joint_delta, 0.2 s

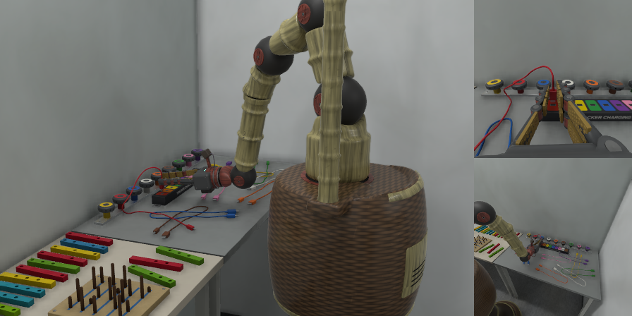R joints 25 21 91 52 143 67 6, 688 -132 79, 97 17 -17, 18 -98 6, 16. Torso joints 298. Base. Camera -567 1446 734, 51 -82 -28, -85 -53 0

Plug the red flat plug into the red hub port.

R500500500500500499501484 B500500500
